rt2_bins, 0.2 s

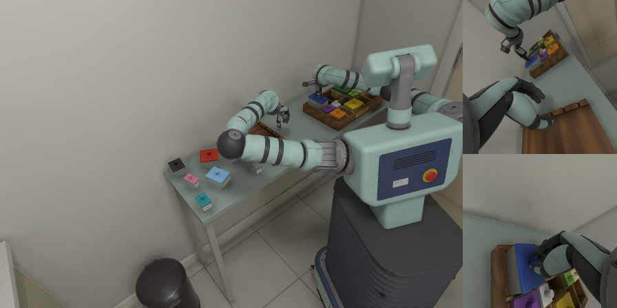R 618 23 108, 5 -2 -100, 92 -40 5, 6, tips 14 30 104, 21 49 106, 5 48 105. L 425 266 142, 0 0 -100, -70 72 0, 36, tips 12 -15 104, 20 -64 105, 6 -64 106. Base. Camera -584 588 978, 73 -6 -68, -20 -97 -13

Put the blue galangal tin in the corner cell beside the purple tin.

0 128 128 120 128 128 128 255 128 128 128 127 127 127 128 128 128 128 128 128 128 128 128 141 128 128 128 128 128 128 128 128 128 128 128 128
